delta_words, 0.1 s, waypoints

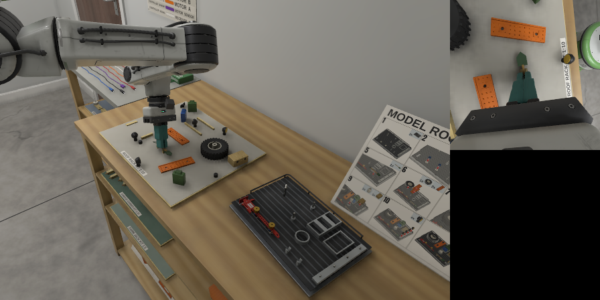R -187 616 839, 7 90 -44, -72 -26 -64, 3. Base. Camera 649, 2 60 80, 100 -3 0

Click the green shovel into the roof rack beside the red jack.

R right 10 up 60 near 10 tipaway 0 close 3 B500501500
